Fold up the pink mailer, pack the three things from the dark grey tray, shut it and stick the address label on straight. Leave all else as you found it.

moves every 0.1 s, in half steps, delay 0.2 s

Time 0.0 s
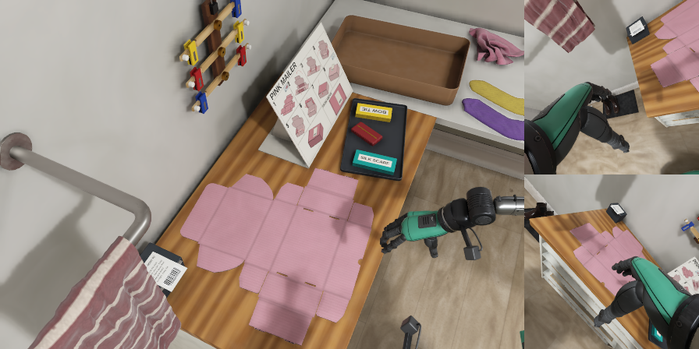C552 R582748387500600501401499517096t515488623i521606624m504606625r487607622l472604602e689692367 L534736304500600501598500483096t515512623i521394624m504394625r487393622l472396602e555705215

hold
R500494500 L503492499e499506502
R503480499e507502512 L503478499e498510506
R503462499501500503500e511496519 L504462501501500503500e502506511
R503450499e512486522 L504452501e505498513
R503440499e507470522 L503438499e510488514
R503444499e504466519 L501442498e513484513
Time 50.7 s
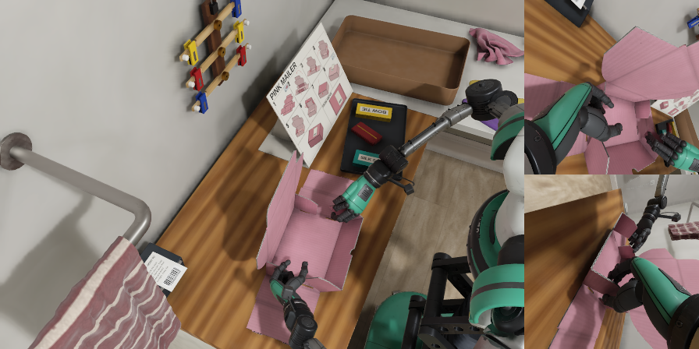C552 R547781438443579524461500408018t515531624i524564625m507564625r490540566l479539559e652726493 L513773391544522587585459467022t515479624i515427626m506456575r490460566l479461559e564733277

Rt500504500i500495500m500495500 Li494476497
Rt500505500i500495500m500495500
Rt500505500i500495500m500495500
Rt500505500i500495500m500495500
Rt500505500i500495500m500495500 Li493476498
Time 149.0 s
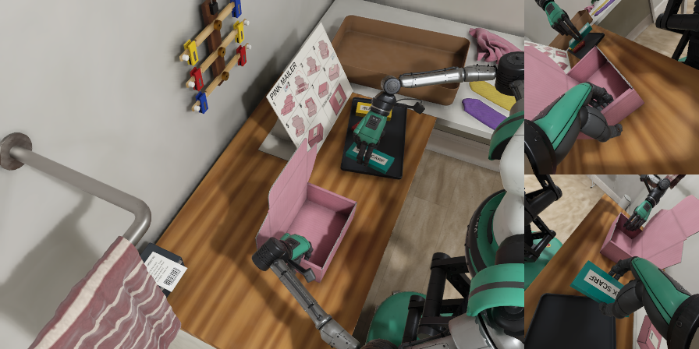C552 R574768481500600500440500420056t515512624i523584625m506582625r490543556l478542551e667706496 L516782396503600498441500419038t515480624i521427626m504427625r488427621l473424609e551740316

R458474448500538500500
R458474448499538502500e479506503
R459474446499538502500
R458474448500538500500
R459476446500538500500
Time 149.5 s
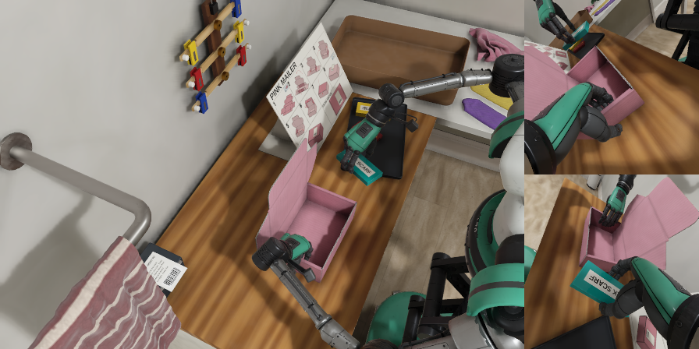C552 R563762468500600500417500444056t515512624i523584625m506582625r490543556l478542551e664708497 L516782396503600498441500419038t515480624i521427626m504427625r488427621l473424609e551740316

R458476448500538500500
R460478449500538500500
R460482452500538500500
R462488453500538500500
R462492453500538500500
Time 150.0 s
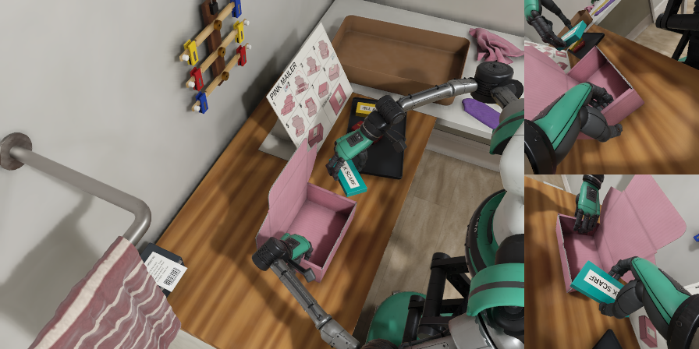C552 R551755453500600500403500477056t515512624i523584625m506582625r490543556l478542551e649716496 L516782396503600498441500419038t515480624i521427626m504427625r488427621l473424609e551740316

R460496449500538500500
R455502445500538500500
R453510444500538500500
R454518443500538500500
R458524445500538500500
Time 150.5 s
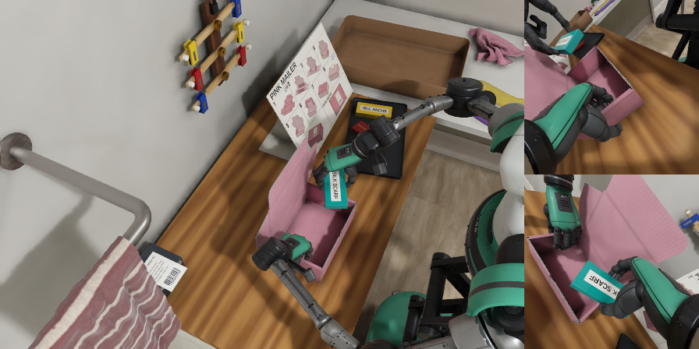C552 R540755440500600500401500510056t515512624i523584625m506582625r490543556l478542551e629725489 L516782396503600498441500419038t515480624i521427626m504427625r488427621l473424609e551740316

R458530448500538500500e423522446
R458532448502538501500
R460528452502534501500
R476518467500522500500
R491506489
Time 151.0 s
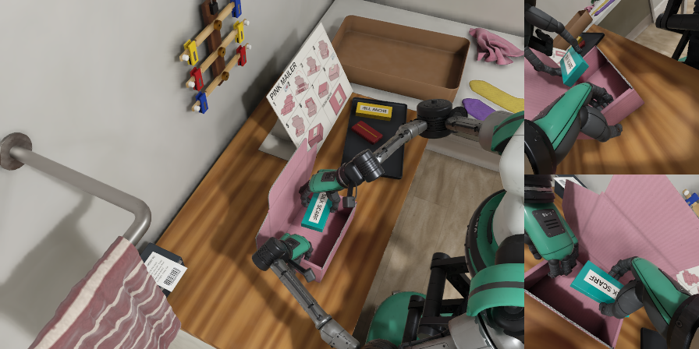C552 R529762426500600500409500543056t515512624i523584625m506582625r490543556l478542551e610732475 L516782396503600498441500419038t515480624i521427626m504427625r488427621l473424609e551740316

hold
Rt501512499i500500501
R501506498
R499538497 Lm501499500
R500574500
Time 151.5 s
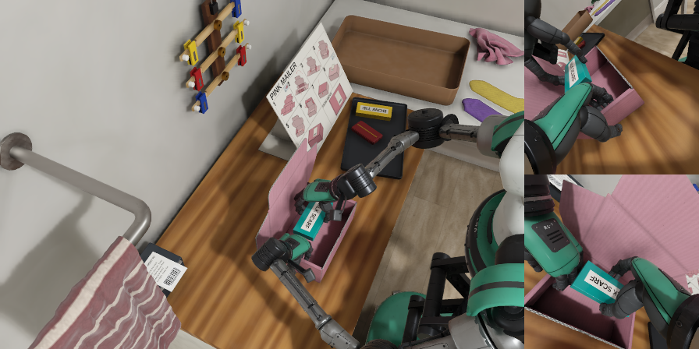C552 R527763424500600500413500549056t514512624i523584625m506582625r490543556l478542551e608732472 L516782396503600498441500419038t515480624i521427626m504427625r488427621l473424609e551740316

R500594500
R502594501e519526493
R502582501e513520495
R502566501i500498499 Le496494495
R503554499
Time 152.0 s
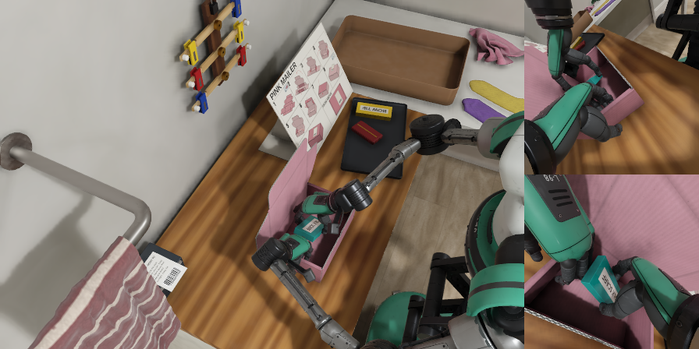C552 R527782424500600500412500548056t515512624i523584626m506582625r490543556l478542551e612739471 L516782396503600498441500419038t515480624i521427626m505427625r488427621l473424609e551740316

R502538501 Lm499499500
R500516500t501509499i500495500m500494500 Lm499500500
Rm500495500
Rt500507499i500495500m500494500
Rt500507499i500495500m500494499
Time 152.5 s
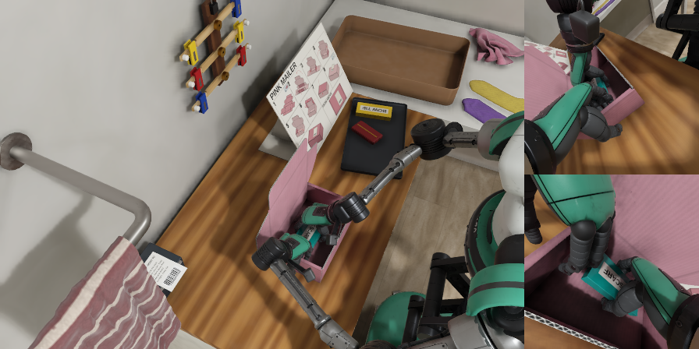C552 R527792424500600500412500548039t516523623i523581625m506573624r490543556l478542551e613741470 L516782396503600498441500419039t515480624i521427626m504426625r488427621l473424609e550740315

Rt500508499m500494499
hold
hold
R500498500
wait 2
R500496500t500504500i500498500m500497500
Rt500501500i500499500m500499500
Rt500499500i500501500m500501500
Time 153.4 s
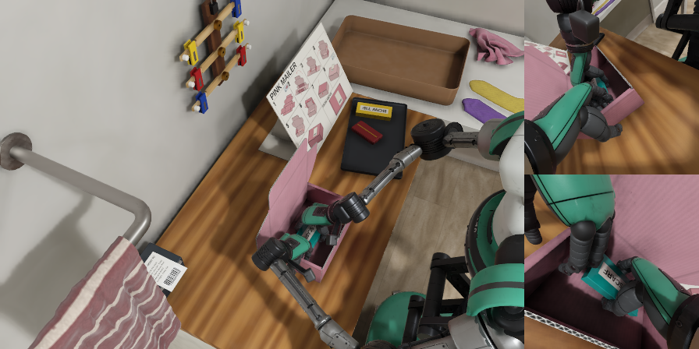C552 R527791424500600500412500548037t515523624i523579625m506571625r490543556l478542551e613741470 L516782396503600498441500419039t515480624i521427626m504426625r488427621l473424609e550740315

Rt500499500i500502500m500502500
Rt500499500i500503500m500502500
Rt500498500i500503500m500503500
Rt500490500i500508500m500511500r500498504l501498502
Rt500489500i500506500l500499503
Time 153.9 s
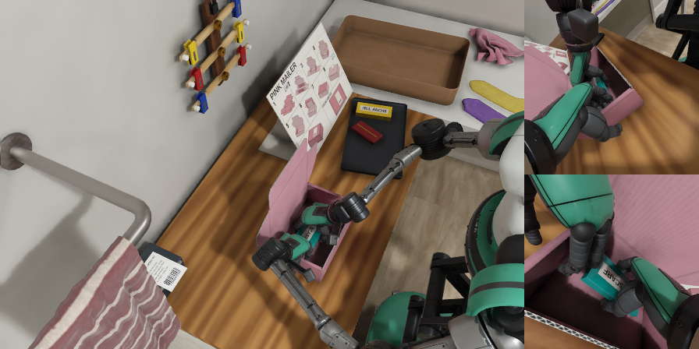C552 R527791424500600500412500548043t515520624i524582625m506574625r490543556l478542551e613741470 L516782396503600498441500419039t515480624i521427626m504426625r488427621l473424609e550740315

Rt500492500m500507500r500498507l501498506
Ri500499500r500500504l500499503
Ri500498500r500500504
R500494500t500496500i500501500m500504500l501499503
R500478500t500491500i500508500m500509500r500500502
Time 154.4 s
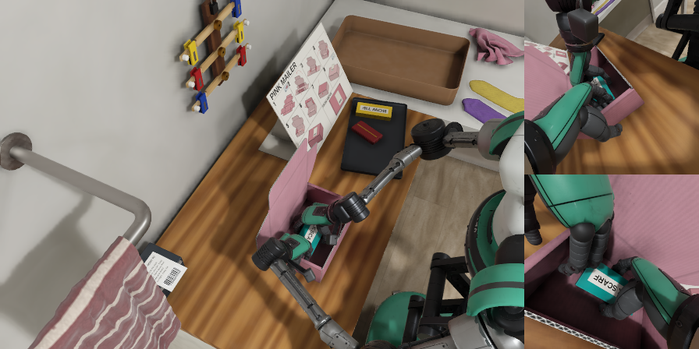C552 R527791424500600500412500548061t515510624i524587625m507584625r490541563l478540556e613741470 L516782396503600498441500419039t515480624i521427626m504426625r488427621l473424609e550740315

R500458500t500491500i500508500r500500502
R500432500i500505500l500500502
R502414501i500500499r500499501
R504406508i500499500r500499501e487466515
R509414518501502498500e493466522
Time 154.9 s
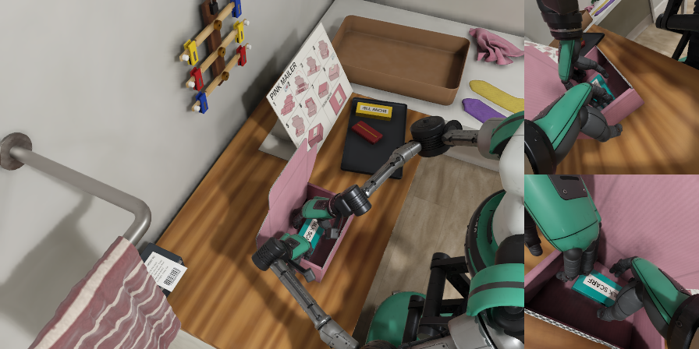C552 R527779424500600500412500548078t515501624i524594625m507593625r490541565l479539559e612738471 L516782396503600498441500419039t515480624i521427626m504426625r488427621l473424609e550740315

R518430541501510498500e508472527
R531452562500520500500e525482534
R542468584500526500500
R549482596500530500500
R552486602501530498500
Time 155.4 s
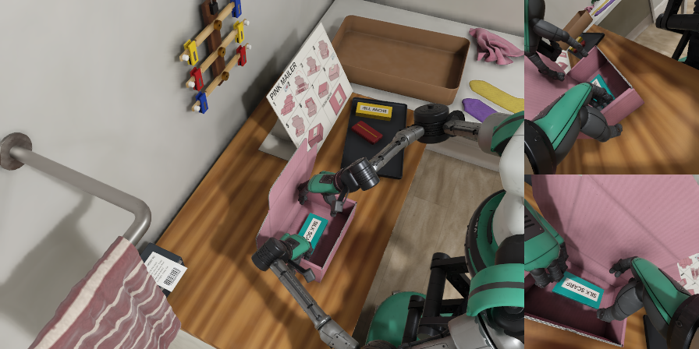C552 R533763436500600500419500558078t515500624i524593625m507593625r490540566l479539560e616732479 L516782396503600498441500419039t515480624i521427626m504426625r488427621l473424609e550740315

R552486602501530498500
R550486601501530498500e565474539
R550484601501530498500
R550484601501530498500
R551486599500530500500
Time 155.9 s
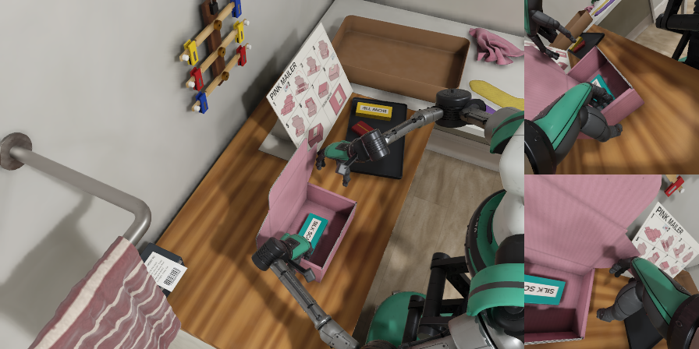C552 R546759462500600500437500578078t515500624i524593625m507593625r490540566l479539560e632726490 L516782396503600498441500419039t515480624i521427626m504426625r488427621l473424609e550739315

R550486601500530500500
R550486601500530500500
R550486601501530498500
R548486600501530498500
R548488600501530498500e550456512
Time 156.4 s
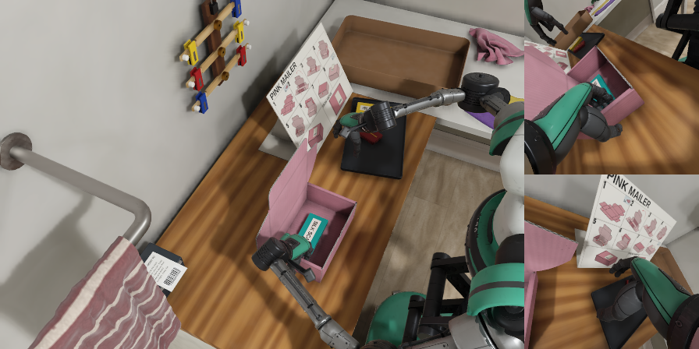C552 R559755488500600500459500591078t515500624i524593625m507593625r490540566l479539560e649719495 L516782396503600498441500419039t515480624i521427626m504426625r488427621l473424609e550739315

R550492598500530500500e548458508
R550498601500530500500
R550508598500530500500
R548516597500528500500
R547526594501528498500
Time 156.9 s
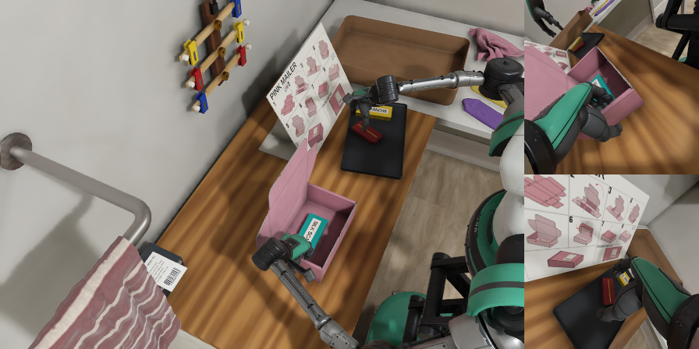C552 R571755513500600499485501599078t515500624i524593625m507593625r490540566l479539560e661710497 L516782396503600498441500419039t515480624i521427626m504426625r488427621l473424609e550739315

R547534594501528498500
R546540593502528501500
R547544592502528501500
R547546592503528499500
R545548591501528498500
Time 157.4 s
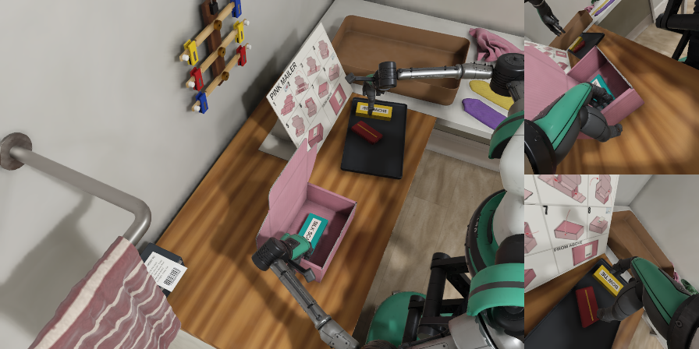C552 R583763538500600499509501600078t515500624i524593625m507593625r490540566l479539560e665707497 L516782396503600498441500419039t515480624i521427626m504426625r488427621l473424609e550739315

R539542582500524500500
R525524548502514501500
R509508516
hold
hold
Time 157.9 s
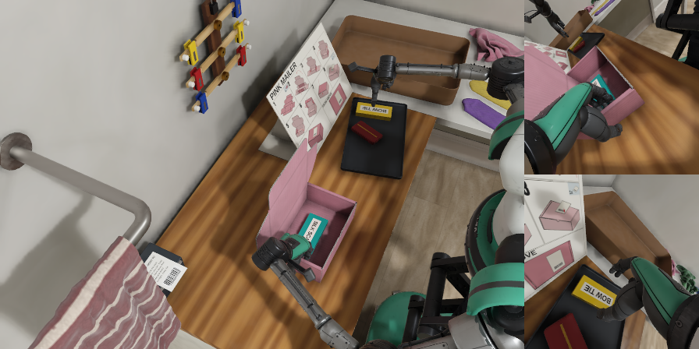C552 R591772553500600499525501597078t515500624i524593625m507593625r490540566l479539560e664710496 L516782396503600498441500419039t515480624i521427626m504426625r488427621l473424609e550739315

hold
R506534506500502500500
R512566511500504500500
R513582509
R510574507500502500500
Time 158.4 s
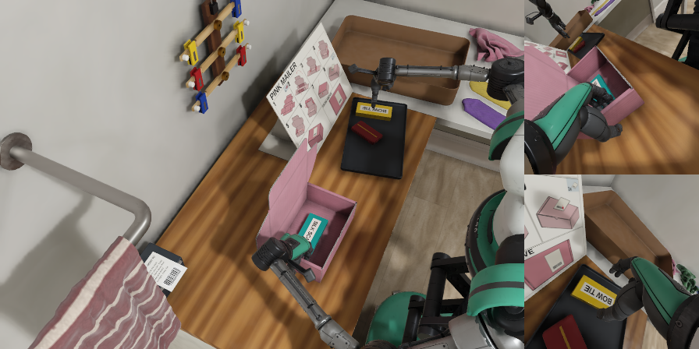C552 R592778554500600500526500596078t515500624i524593625m507593625r490540566l479539560e663712496 L516782396503600498441500419039t515480624i521427626m504426625r488427621l473424609e550739315

R505560503e487518498
R503542499
R500520500
Rm500501500
hold
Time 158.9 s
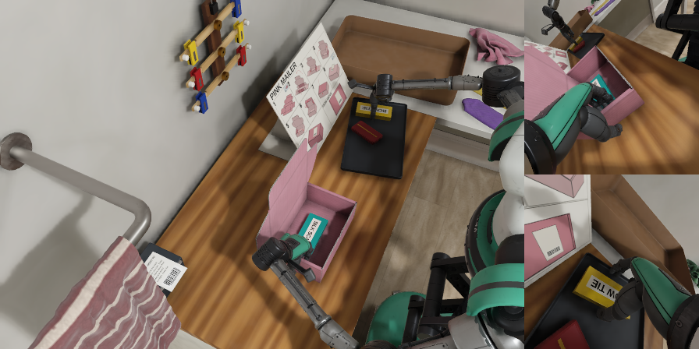C552 R593791555500600500527500596077t515500624i524593625m507592625r490540566l479539560e661717496 L516782396503600498441500419039t515480624i521427626m504426625r488427621l473424609e550740315

hold
Rt500507500i500495500m500495500
hold
Rm500495500
Rt500506500i500495500m500495500
Rt500506500i500495500m500495500
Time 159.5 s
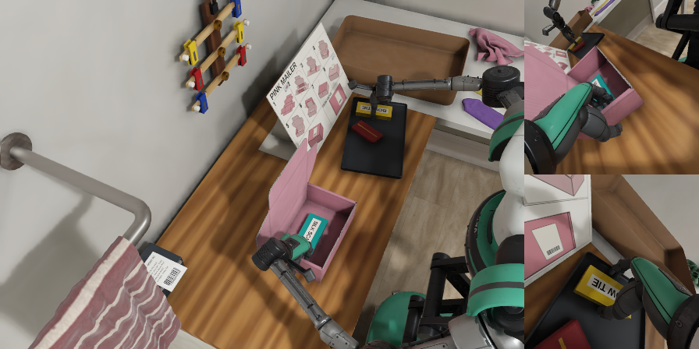C552 R594792555500600500527499596068t515506624i524589625m507589625r490540566l479539560e661717496 L516782396503600498441500419039t515480624i521427626m504426625r488427621l473424609e550740315

Ri500495500m500495500
Rt500505500i500495500m500495500
Rt500504500i500495500m500495500
Rt500504500i500495500m500495500
Rt500499500i500495500m500500501
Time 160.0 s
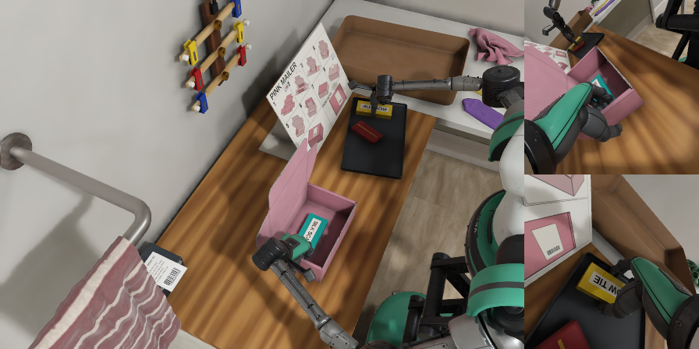C552 R593791555500600500527500596056t515513624i524584625m506583625r490540566l479539560e661717496 L516782396503600498441500419039t515480624i521427626m504426625r488427621l473424609e550740315

Ri500495500
Ri500499500m500501500
Rt500506500m500498500l500500499
Rt500511500i500498500m500496500r500500497l501500498
Rt501514499i499496500m500494499l501500497
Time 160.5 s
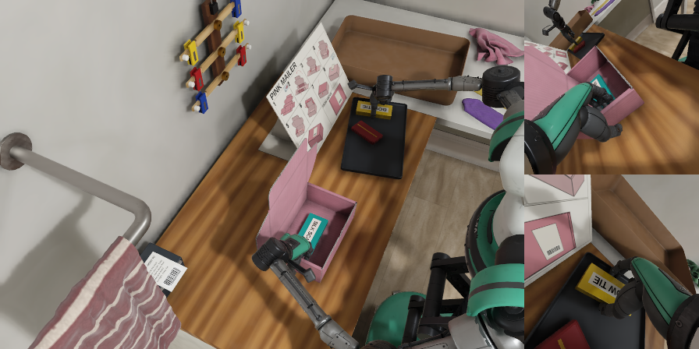C552 R593791555500600500527500596055t515512624i524581625m506582625r490540566l479539560e661717496 L516782396503600498441500419039t515480624i521427626m504426625r488427621l473424609e550740315

Rt501511499i499495500m500494499r500500497
Rt501511499i499493500m500492499r500500497l501500497
Rr500500497
Ri500493499l501501498
Rr500500497l500500498
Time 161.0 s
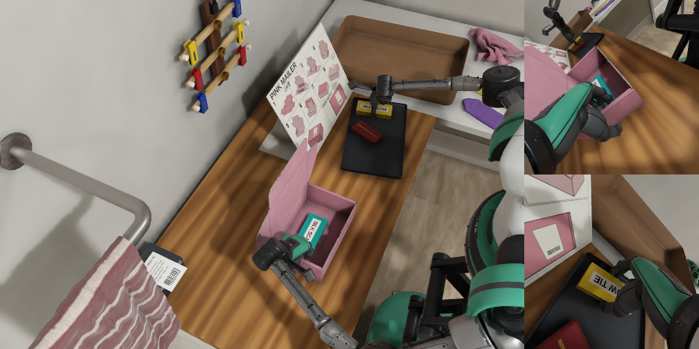C552 R593791555500600500527500596051t515515625i524581626m507581625r490540562l479539556e661717496 L516782396503600498441500419039t515480624i521427626m504426625r488427621l473424609e550740315

hold
Rm499494499r500501497l500500498
R500494500
R500482500
R500462500m500494499r500501498l500501499
R500444500
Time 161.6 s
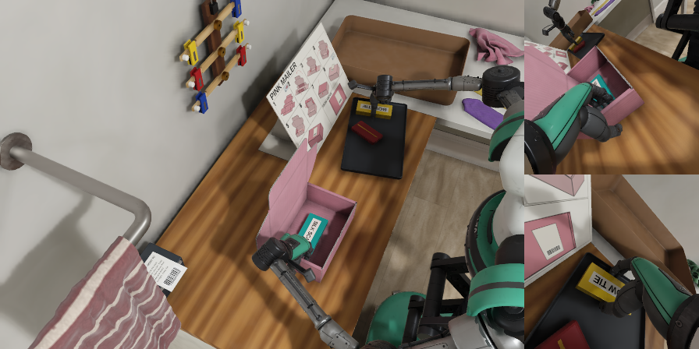C552 R594791555500600500527500596051t515514625i524580625m506581625r490541558l479539553e661716496 L516782396503600498441500419039t515480624i521427626m504426625r488427621l473424609e550740315

R500432500
R500428500t500512498r499502499l500501499
R500444500
R500470500
hold
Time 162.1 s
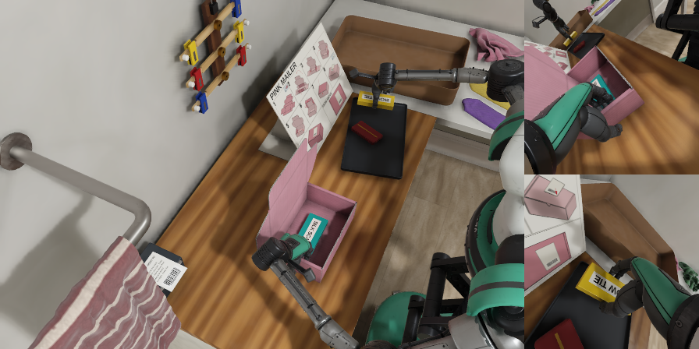C552 R593776555500600500527500596051t515514625i524580625m506581625r490542556l478541551e664710496 L516782396503600498441500419039t515480624i521427626m504426625r488427621l473424609e550740315

hold
hold
hold
R481494461500488500500
R461488421500478500500
R450484399500472500500
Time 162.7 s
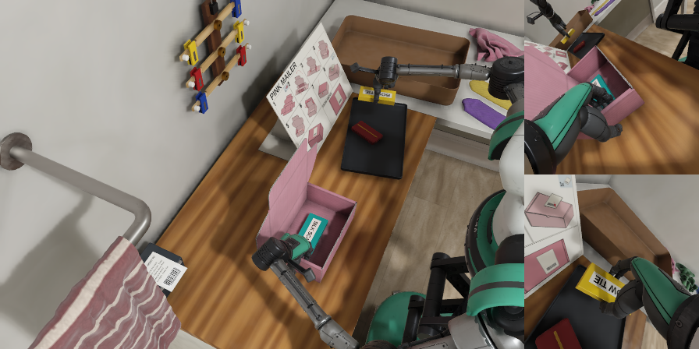C552 R593774555500600500527500596051t515514624i524580625m506581625r490543556l478541551e665710496 L516782396503600498441500419039t515480624i521427626m504426625r488427621l473424609e550740315

R450482399500470500500
R452484400498470499500
R450486402498470499500
R450486402500472500500
R449484401499472502500
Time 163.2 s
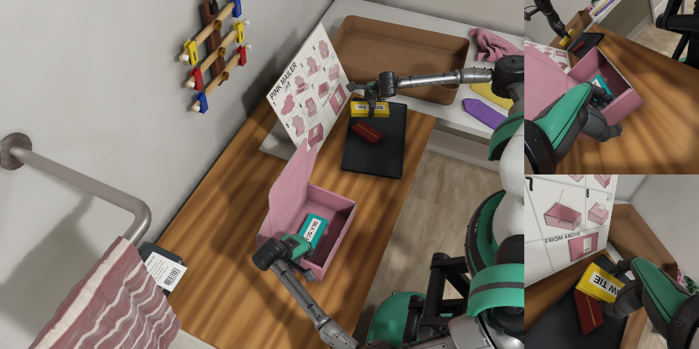C552 R581770530501600500502500600051t515514624i524580625m506581625r490543556l478541551e665710496 L516782396503600498441500419039t515480624i521427626m504426625r488427621l473424609e550740315

R449484401497470501500e473514501
R450484402498470499500e467520499
R450484402500470500500
R450486402499472502500
R449486403499472502500
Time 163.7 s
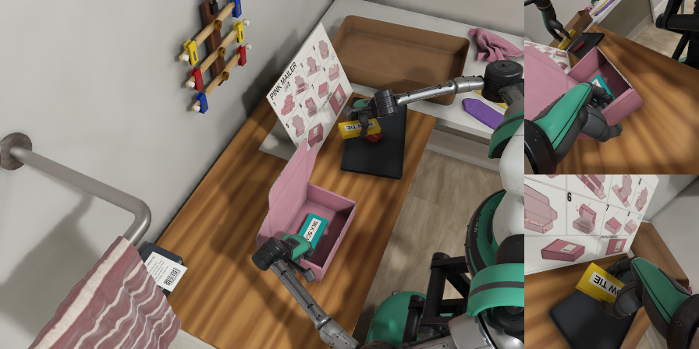C552 R569767507501600500479500598051t515514624i524580625m506581625r490543556l478541551e659713496 L516782396503600498441500419039t515480624i521427626m504426625r488427621l473424609e550739315

R450486402500470500500
R450486402500470500500
R450486402498470499500e438528485
R450488402498472499500e435524483
R450490402500472500500
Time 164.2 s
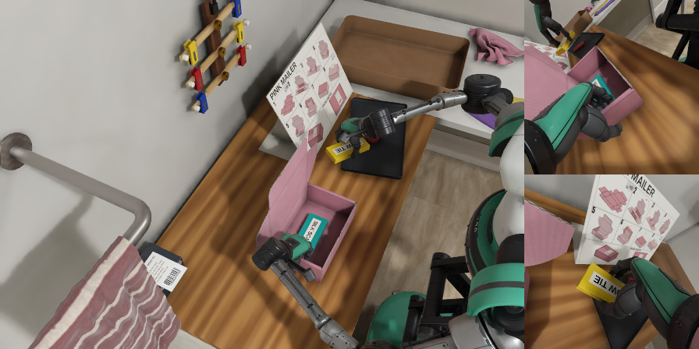C552 R555763480500600500453500588051t515514624i524580625m506581625r490543556l478541551e643724493 L516782396503600498441500419039t515480624i521427626m504426625r488427621l473424609e550739315

R450494402499470502500
R450496402499470502500
R450500402499470502500
R450502402500470500500e432514464
R450504402500472500500e432510461
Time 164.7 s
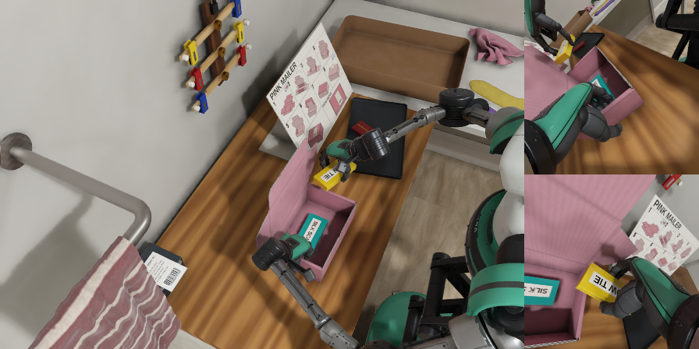C552 R543761454500600500432500573051t515514624i524580625m506581625r490543556l478541551e626730485 L516782396503600498441500419039t515480624i521427626m504426625r488427621l473424609e550739315

R450504402500472500500e435508456
R450506402499470502500e440508453
R453504408499472502500e446504454
R471504439499482502500
hold
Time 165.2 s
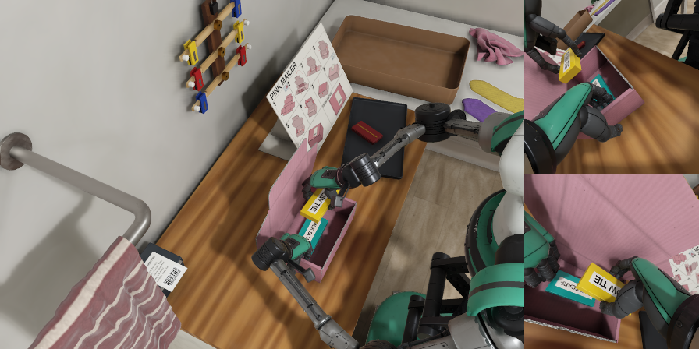C552 R531762432501600501417500555051t515514624i524580625m506581625r490543556l478541551e612732476 L516782396503600498441500419039t515480624i521427626m504426625r488427621l473424609e550739315

hold
Rt502512499i499494500l500501500
hold
hold
R501534498
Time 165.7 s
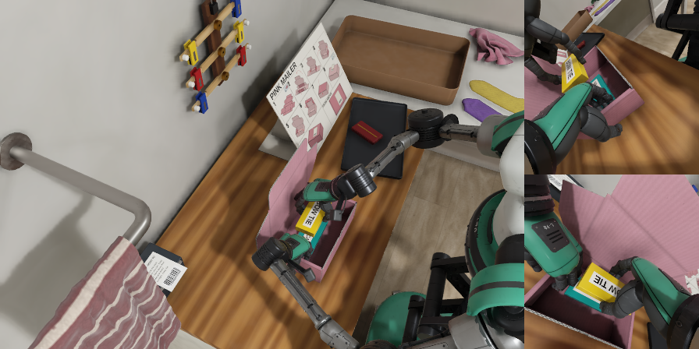C552 R527763424500600501412500548051t515514624i524580625m506581625r490543556l478541551e608732472 L516782396503600498441500419039t515480624i521427626m504426625r488427621l473424609e550739315

R501568498
R502586501
R502578501
R501568498
R501554498t500512499e508512496
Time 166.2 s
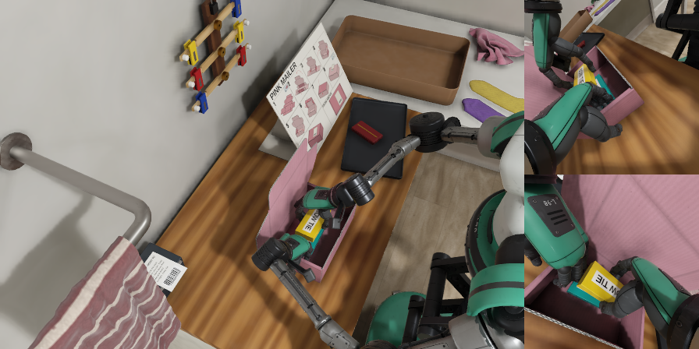C552 R527774424500600500413500548051t516514624i523580626m506580625r490543556l478542551e611736472 L516782396503600498441500419038t515480624i521427626m504427625r488427621l473424609e550739315

R500538500
R502526501
R502516501
hold
hold
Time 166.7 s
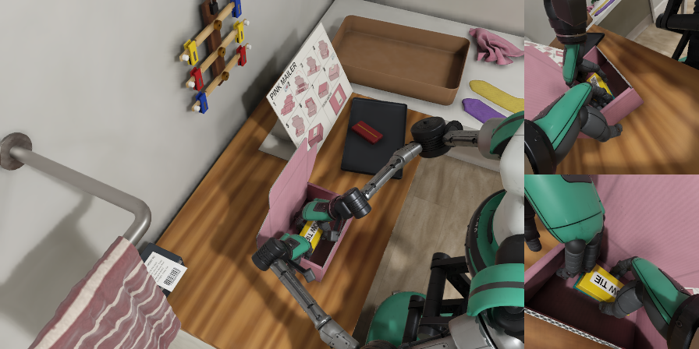C552 R527787424500600501412500548051t516514625i523580626m506580625r490543556l478542551e613740470 L516782396503600498441500419039t515480624i521427626m504426625r488427621l473424609e550739315

Rt500509499i500496500m500496500
R500498500498500499500t500503500i500499500m500499500
Rt500499500i500501500m500501500
Rt500499500i500501500m500501500
Rt500498500i500502500m500502500
Rt500498500i500503500m500502500
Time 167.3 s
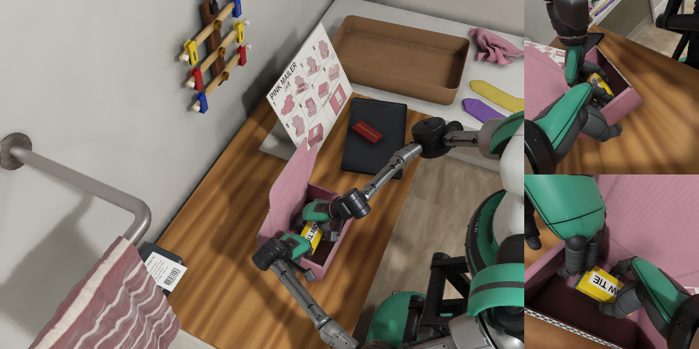C552 R527787424500600500412500548055t516512625i524582626m506582625r490543556l478542551e613740470 L516782396503600498441500419039t515480624i521427626m504426625r488427621l473424609e550739315

Rt500494500i500506500m500506500r500499501l500499501
Rt500493500i500507500m500507500r500499502l501498504
Rr500498506l501499503
R500498500t500498500i500502500m500502500r500499504l501498505
R500484500t500497500i500503500m500503500r501497504l500500503
R500464500r500499505l500500503
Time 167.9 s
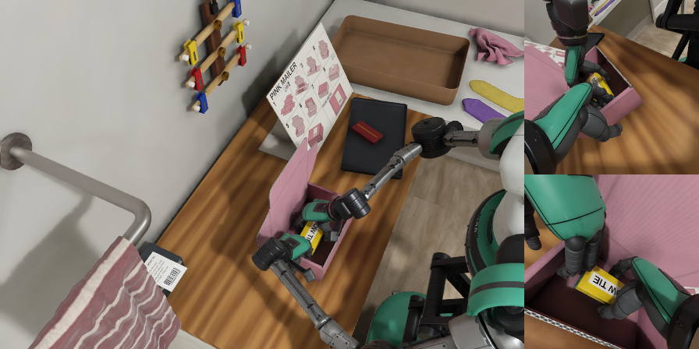C552 R527787424500600500412500548069t515505625i524589626m506589625r490541560l478540555e613740470 L516782396503600498441500419039t515480624i521427626m504426625r488427621l473424609e550739315

R500436500l500500502
R502416501
R505410513500496500500e491468520
R516420530500492500500r500500501l501500501e508464534
R530440556500482500500
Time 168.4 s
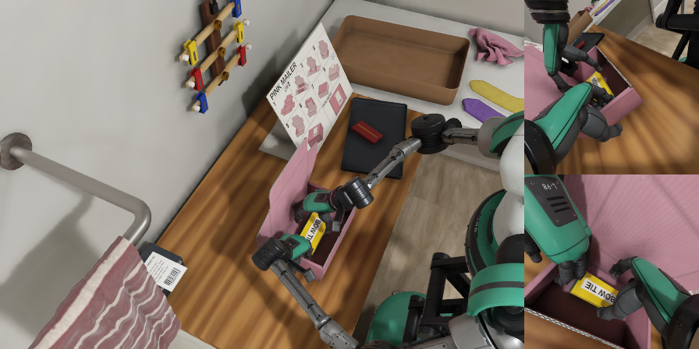C552 R528773424500600500412500548074t515502625i524591626m506591625r490540565l478540558e611737472 L516782396503600498441500419039t515480624i521427626m504426625r488427621l473424609e550739315

R541458578500472500500
R552476595500466500500l500499501
R554480599500466500500
R555482602500466500500
R553482601500464500500
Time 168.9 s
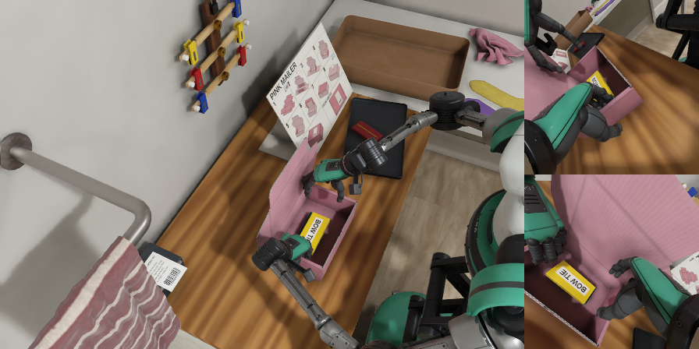C552 R538761444500600500403500526074t515502625i524591626m506591625r490540566l478539559e630727489 L516782396503600498441500419039t515480624i521427626m504426625r488427621l473424609e550739315

R555482602500464500500
R555482602498464499500
R553482603498466499500
R553482603500466500500
R553486601500466500500
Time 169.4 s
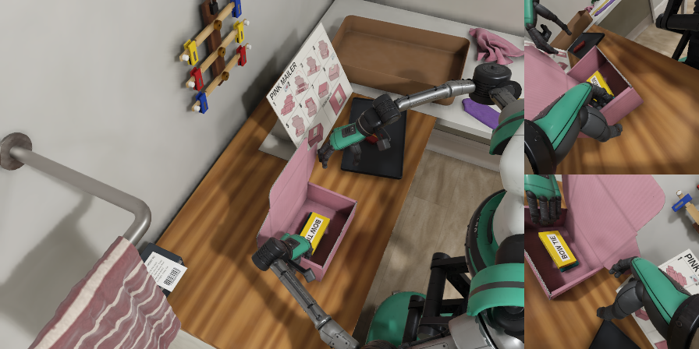C552 R552756471500600500400500495074t515502625i524591626m506591625r490540566l478539560e657711497 L516782396503600498441500419039t515480624i521427626m504426625r488427621l473424609e550739315

R551490599500464500500
R551500599500464500500
R550510598500466500500
R550524594500466500500
R548534593500466500500
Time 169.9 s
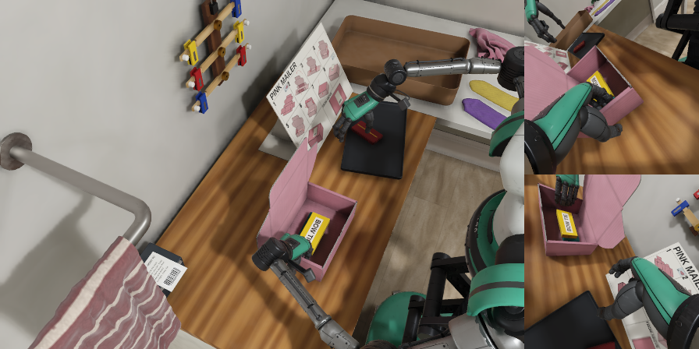C552 R565755496500600500406500466074t515502625i524591626m506591625r490540566l478539560e670701496 L516782396503600498441500419039t515480624i521427626m504426625r488427621l473424609e550739315

R550546591500468500500
R548552590500468500500
R548556590500468500500
R543554587502470501500e459536504
R529536558503480499500e466524504
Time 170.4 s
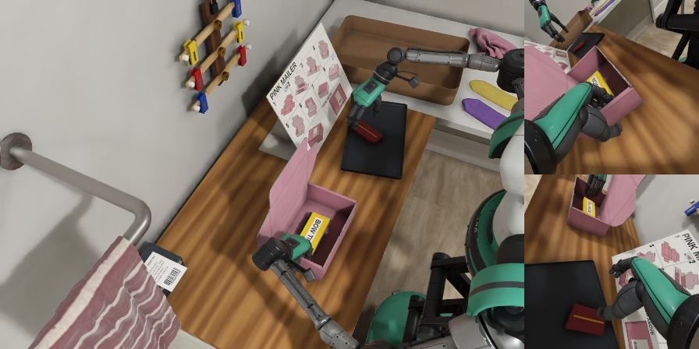C552 R577767520500600499419499441074t515502625i524591626m506591625r490540566l478539560e667706497 L516782396503600498441500419039t515480624i521427626m504426625r488427621l473424609e550739315

R512514525e484508502
hold
hold
R501498498500500500500
hold
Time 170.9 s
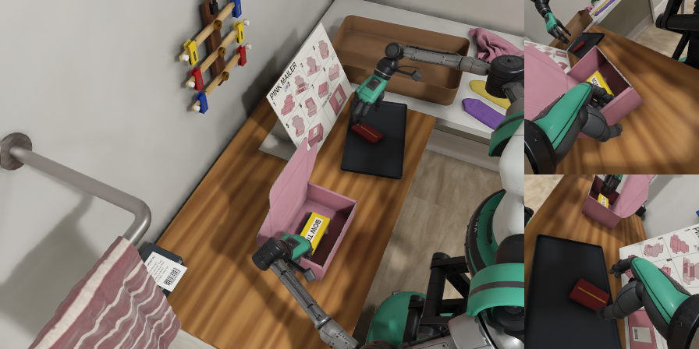C552 R581772527500600500425500434074t515502625i524591626m506591625r490540566l478539560e662709497 L516782396503600498441500419039t515480624i521427626m504426625r488427621l473424609e550740315

R501516498
R501548496
R499574494
R499580494
R499568497
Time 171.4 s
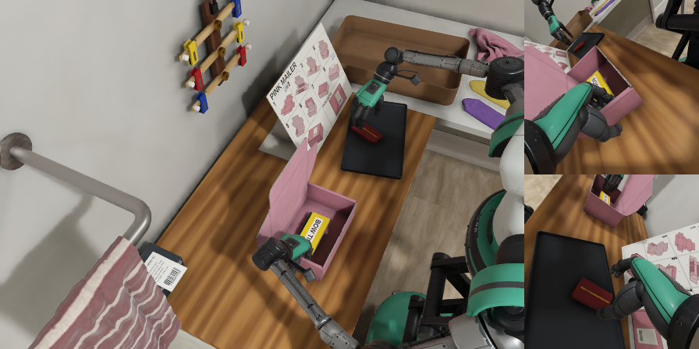C552 R581778527500600500425500434074t515502625i524591626m506591625r490540566l478539560e662710497 L516782396503600498441500419039t515480624i521427626m504426625r488427621l473424609e550740315

R501552498
R500532500
R501514498
hold
hold
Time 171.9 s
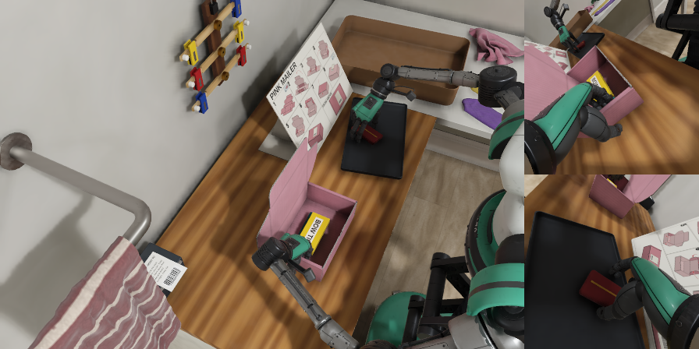C552 R581792526500600500425500434074t515502625i524591626m506591625r490540566l478539560e658717496 L516782396503600498441500419039t515480624i521427626m504426625r488427621l473424609e550740315

hold
Rt500503499i500497499m500495500
Rt500509499i500491499m500489500
Rt500511500i500489500m500488500
Rt499513500i500487500m500488500
R500500500t500512500i500488500m500488500
